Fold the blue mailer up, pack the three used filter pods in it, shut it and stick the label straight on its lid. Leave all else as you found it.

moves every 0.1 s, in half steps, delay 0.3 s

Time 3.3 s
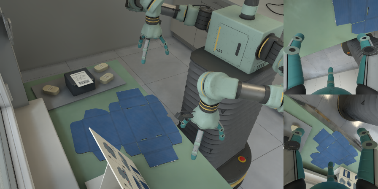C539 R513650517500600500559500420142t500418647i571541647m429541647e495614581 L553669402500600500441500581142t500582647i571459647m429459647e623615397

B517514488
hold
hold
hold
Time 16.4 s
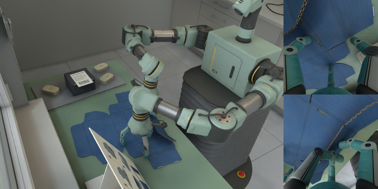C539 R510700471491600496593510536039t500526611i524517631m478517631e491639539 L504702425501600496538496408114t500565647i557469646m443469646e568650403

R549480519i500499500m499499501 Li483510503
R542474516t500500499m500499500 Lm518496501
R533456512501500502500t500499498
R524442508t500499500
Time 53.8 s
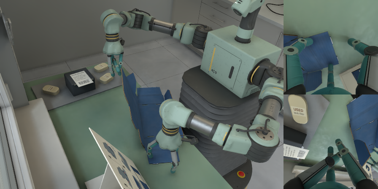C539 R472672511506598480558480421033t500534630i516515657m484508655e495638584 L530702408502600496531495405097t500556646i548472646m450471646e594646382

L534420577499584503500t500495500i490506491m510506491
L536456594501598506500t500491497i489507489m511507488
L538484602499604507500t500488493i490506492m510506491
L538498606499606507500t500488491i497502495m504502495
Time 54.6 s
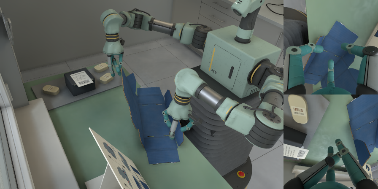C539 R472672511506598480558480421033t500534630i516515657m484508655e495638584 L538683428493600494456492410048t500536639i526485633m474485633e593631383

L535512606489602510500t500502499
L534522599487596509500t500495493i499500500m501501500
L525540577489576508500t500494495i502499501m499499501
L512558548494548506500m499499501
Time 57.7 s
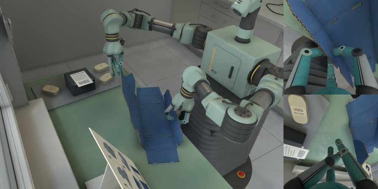C539 R472672511506598480558480421033t500534630i516515657m484508655e495638584 L543699457479598498403479488004t500512633i507496634m492495633e579637393

L475498495500474500500t500482487
L477498494500474500500
L477498494500474500500t500483486
L477498494498474501500
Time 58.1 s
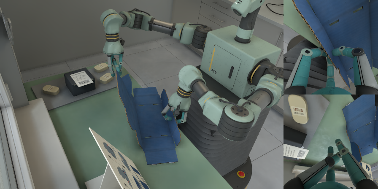C539 R472672511506598480558480421033t500534630i516515657m484508655e495638584 L539699457480598495405479477000t500511632i505496632m494496632e577637394

L478498496498476501500
L485498497498482501500
hold
hold
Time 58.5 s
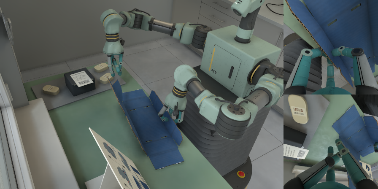C539 R472672511506598480558480421033t500534630i516515657m484508655e495638584 L535699456481598492409479464000t500510632i505496632m494496632e575637396

hold
hold
Rt500495505i503501500m497501501
Rt500470519i517508501m483510502
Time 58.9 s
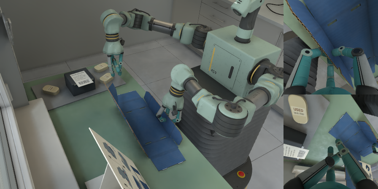C539 R472672511506598480558480421033t500534630i516515657m484508655e495638584 L533699455481598490412479457000t500510632i505496632m494496632e573637398

Rt500439526i537517498m464521499 L502498499
Rt500411518i550524492m457526494
Rt500413501i539519491m459525489
Rt500445492i529515489
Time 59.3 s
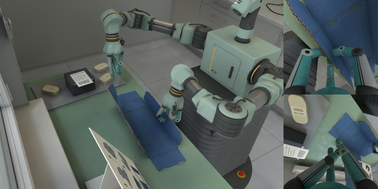C539 R472672511506598480558480421032t500519641i521516657m476513657e495638584 L533699455481598490412479457000t500510632i505496632m494496632e573637398

Rt500470490
Rt500488495 Li480514477m520513478
Li481514477m519513478
R504502498t500510499i495497499m507495500 Lt500491494i490508490m510507490
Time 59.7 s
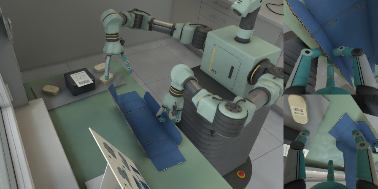C539 R472672511506598480558480421135t500426650i564537650m432539648e495638584 L532699455481598490412479457000t500510632i505496632m494496632e573637398

R505512493499504498500t500516500i490494500m511493500 Lt500499500i502500500m498500500
R508522489501506497500t500513500i490494500m510494500 Lt500502500i504499500m496499500
R509528486500506496500t500508500i490494500m510494500 L505498502t500503500i505499500m495499500
R508530485500508496500t500504500i490494500m510494500 Lt500504500i505498500m495498500
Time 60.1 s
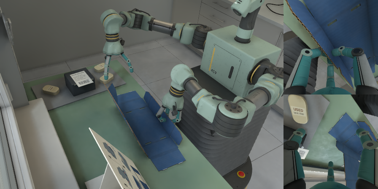C539 R472673511506598480558480421137t500424647i567538647m434538647e495638584 L532699455481598490412479457000t500511632i505496632m494496632e573637398

R508530485498508496500t500504500i490494500m510494500 Lt500508500i510495500m491496500
R508530485498508496500t500504500i490494500m510494500e495534491 L508486503t500515501i515492500m486492500
R508530485498508496500t500506500i490494500m510494500 L514470504t500518503i520489504m481489504
R508532485498508496500t500508500i490494500m510494500 L517446507502496499500t500519510i523487514m478487514
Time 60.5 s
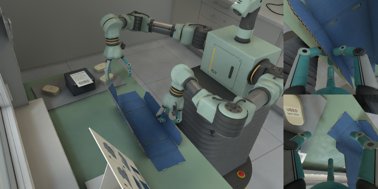C539 R473677509507598479555479419109t500436647i554531647m447531647e495641583 L533699455481598490412479457010t500514632i510494632m489494632e573637398

R506530486498508496500t500509499i490494497m510494497 L517428507505486497500t500524512i520489512m480489512
R508530485498506496500t500509500i490494493m510494493 L512420501511468492500t500522510i519489509m481489510
R508530485498506496500t500508500i490494489m510494489 L501424488518442486500t500514504
R508532485498508496500t500509499i489494489m511494489 L488438477521420480500
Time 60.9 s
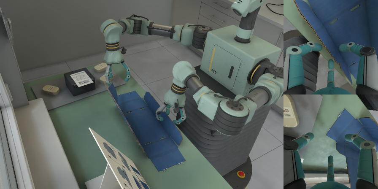C539 R474683507508597478551477417086t500444647i542524647m458524647e494645582 L534694456482598490413479456059t500536639i533481641m467481641e574635398

R508532485498508496500t500512492i490495492m510495492 L481456469523406474500i502498500m498498500
R506532486500508496500t500512489i496498496m504498496 L479470464519400472500t500502500
R507530487500508496500t500512488i498499499m502499499 L477478460515396469500
R506530486498508496500t500511493i498499500m502499500 L479496464510406472500
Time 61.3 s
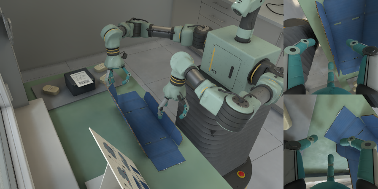C539 R475687505510597477548475416061t500453647i530517636m470517636e494649581 L535684455489599494425488435092t500553647i547473647m453473647e575630397

R509530486498508496500t500507500i496498499m504498499 L484522470506424477500
R507526487498506496500t500504502i488493494m512493494 L490536481502448483500
Rt500496502i500499500m500499500 L496532488
R504506495t500499497m497501501
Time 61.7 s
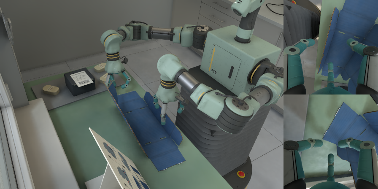C539 R475693502511596476543473414041t500471634i524514633m476514633e494653580 L531681449507600503474505403094t500555647i548472646m452472647e575631397

Rt500504496i503502502m497502502
Rt500503497i503502501m497502501
hold
hold
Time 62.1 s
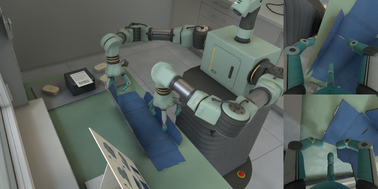C539 R476696501512596475541472413036t500470635i521511631m479511631e494655580 L530685447513599505491506401094t500555647i548472646m452472647e574636397

hold
hold
R503496501
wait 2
R493504490 L501520497503498501500
R485512481 L500544496503496501500
R476518472500498500500 L500566496
R473522467 L498572496
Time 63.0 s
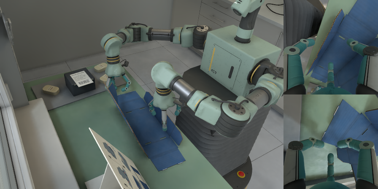C539 R476696501512596475541472413038t500473632i523513632m477513632e494655580 L530686447513599505492506401094t500555647i548472646m452472647e574636397

R472522468 L496566497
R475520466 L495556496
R495514453 L496546497e496538505
R518508441 L499538498e497538504
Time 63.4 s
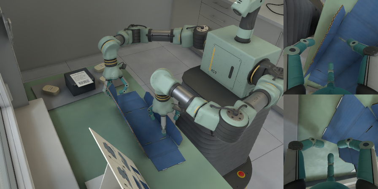C539 R473698498512596475541472413038t500473632i523513632m477513632e493656576 L529694447512599507493507401094t500555647i548472646m452472647e574642396

R542504446 L502526499e497530504
R558502465501500502500 Le497522504
R569500493
R576500516 Lm499501501
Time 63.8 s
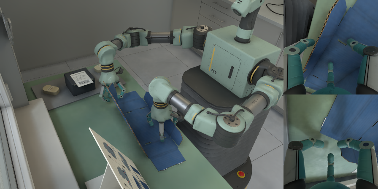C539 R470702491512596475541472413038t500473632i523513632m477513632e492658569 L528701446512599507493507400094t500555646i548472646m453472646e574647396

R581498529
R586498529m501500500 Lt500500501m498501501
R583498508 Lm498502501
R577498482m502500500
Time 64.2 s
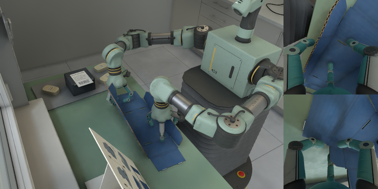C539 R479702487512596475542473413038t500473632i523513632m476513632e492660568 L528702446510599506494506400094t500555646i548472646m453472646e574648396

R563502453505498502500 Lm497502502
R548504432512498505500
R534506419518498509500m502501500
R526506416523500510500
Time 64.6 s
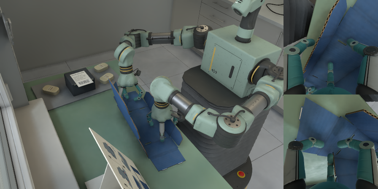C539 R493702490511596475541473413038t500473632i523513632m476513633e493662572 L528702446510599505494506400094t500555646i548472646m453472646e574648396

R520506422527500513500 Lm496502501
R513506439527500513500m500501500
R497500499513500507500
R477494569495500498500
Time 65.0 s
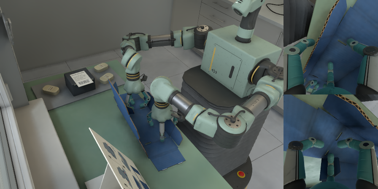C539 R498703481509598481543479412038t500473632i523513632m477513632e491661558 L528702446510599506494506400094t500555647i548472646m454472646e574649396

R455490625487500493500m499500500 Lt500500501m496503501
R447490652486500494500
R466492654491500496500 Lm495503501
R497494644m499500500 Lm495503501
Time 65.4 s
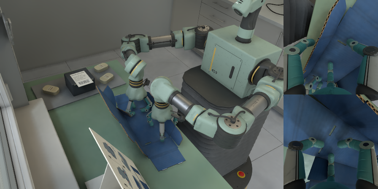C539 R499704476504600492543491410037t500473632i523513632m478514632e491657550 L528702446510599506493506400094t500554647i548472646m453471647e574648396

R548496621 Lt500499500
R586500590499500498500
R591502536
R572502482 Lm494503501
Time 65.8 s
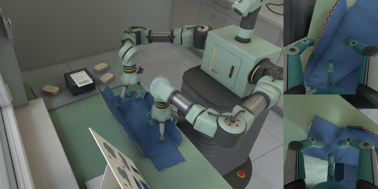C539 R493702500507599485543483411038t500473632i523513632m477514632e494658577 L528702446510599506493506400094t500555647i548472646m453472647e574648396

R535502447
R507502435499500498500
R474500442
R449498450495500498500
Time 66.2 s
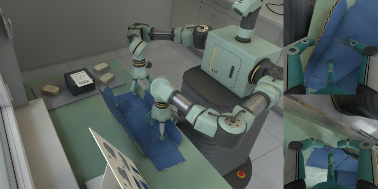C539 R505703509507598484543483411038t500473632i523513632m477514633e497659586 L528702446510599506493506400094t500556647i548472646m453473647e574649396

R433496454492500497500 Lt500498501
R429496452488500495500i499500500 Lm494503501
R450494443487500493500
R476494433487500493500
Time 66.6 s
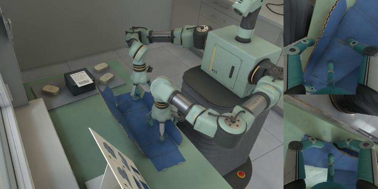C539 R504703500508598484542482411038t500473632i524513632m477514633e494660578 L528702446510599506493507400094t500555646i548472646m453472647e574649396

R507496424495500498500i498500500 Lm493503500
R526500421506500503500
R539502420516500509500 Lt500498500
R544506425524500512500i499501500 Lm493502501
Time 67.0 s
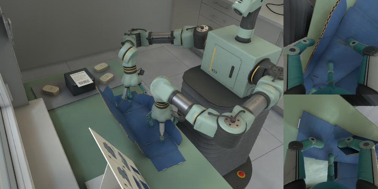C539 R495703493511597478542476413039t500473632i524513633m477514633e493661573 L528702446510599506493506400094t500555647i548472646m453473647e574648396

R544506434528500515500
R537508451526500516500i500501500
R504502498513500507500i500501500
R468494551497500499500 Lm493503501
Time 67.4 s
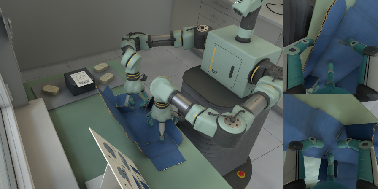C539 R499703480509598483543480412037t500473632i523513633m477513632e491660558 L528702446510599505493506400094t500555647i548472646m453472646e574648396

R441490599488502495500
R433490626486500494500i501500500 Lm493504501
R435492638
R440492634494500497500
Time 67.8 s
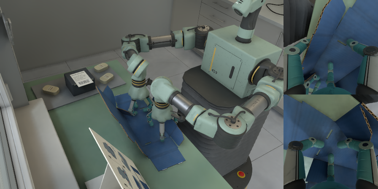C539 R502704477504600492543491410038t500473632i522514633m477514632e491657550 L528702446510599506493507400094t500554646i548472646m453472647e574648396

R458494599496500497500 Lt500498501m492503501
R476496558
hold
hold
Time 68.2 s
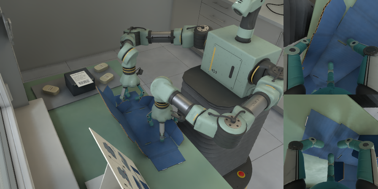C539 R492702497507599485543484411038t500473632i523514633m477514632e493657574 L528702446510599506493507400094t500555646i548472646m453472647e575649396

hold
hold
Lm492503500
R499500498
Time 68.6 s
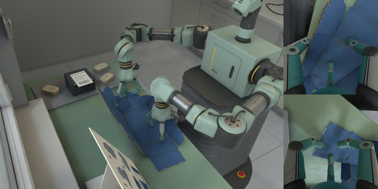C539 R489702504508598484543483411038t500473632i523514633m477514632e495657581 L528701446510599506493507400094t500555647i548472646m453473647e574649396

R497500499 Lm491503500
hold
Lt500497500
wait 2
R503460494488500495500t500494502i508504504m492504504 L501520497504500491500
R506424486476500488500t500491507i512506509m489506509 L501518497505500488500
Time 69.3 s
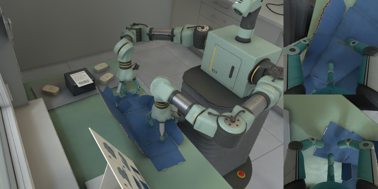C539 R488702504508598484543483411038t500473632i523514633m477514632e495657581 L528702446510599506493506400094t500555647i548472646m453473646e574648396

R510402472467500484500t500489509 L499518498508500485500
R512406455466500482500 L499518498507500483500
R516430437470500486500t500495504m498501502 L499518498509498482500t500497501
R515452422476500488500t500498501 L499518498507500483500
R518470414482500491500
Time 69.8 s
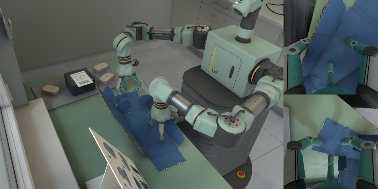C539 R489694502512596475542473413058t500464639i533519640m467519640e495655583 L528701446512599507493508401094t500555646i548472646m452472646e574648396

R516480415485500492500t500502499 L502520499504500491500
R512488437
R507494462t500500499
Rt500499500
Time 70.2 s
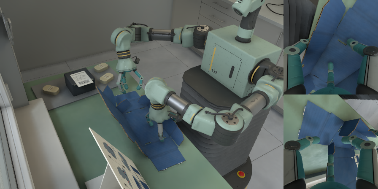C539 R491685491518591462540458418064t500460642i535520642m465520642e494656578 L528701446519598510494511401094t500555647i548472646m453473646e572647398

Lm490503501
R501498497
hold
Li491505500
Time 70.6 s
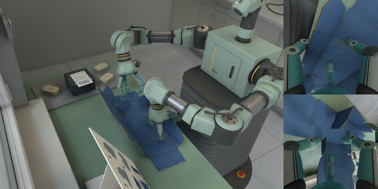C539 R493683484520589458538454420063t500461641i535520642m465520642e492657572 L528701446519598510494511401094t500555647i548472646m453472646e572647398

Li487508501
hold
Li489507501
Li490507501
Li490506501
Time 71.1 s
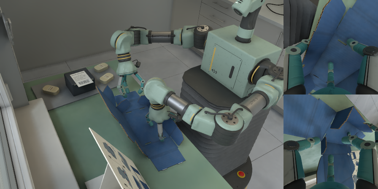C539 R493683483520589458538453420064t500460642i535520642m465520642e492657572 L528701446519598510494511401090t500555647i542475647m453473647e572647398

Li490506500
Li488506499
hold
Li492504498
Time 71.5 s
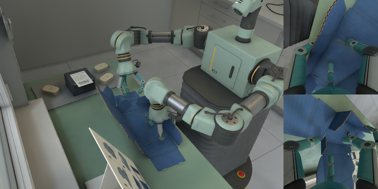C539 R493683483520589458538453420064t500460642i535520642m465520642e492657572 L528701446519598510494511401081t500555647i531483648m453473647e572647398

Li489506496
Li486507494
Li484508493
Li484508493
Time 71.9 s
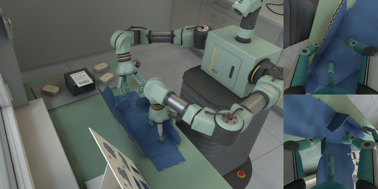C539 R493683483520589458538453420064t500460642i535520642m465520642e492657572 L528701446519598510494512401076t500555647i525486649m453473647e572647398

Li484508492
Rt500486503 Li484508492
Rt500495503
Rt500496503
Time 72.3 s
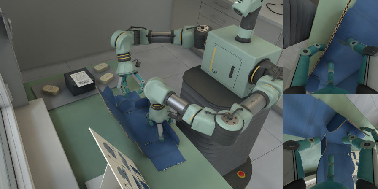C539 R493683483520589458538453420064t500460642i535520642m465520642e492657572 L528701446519598510493512401073t500556647i521488647m452474647e572647398

Rt500497503
hold
Rt500493502
Rt500493502
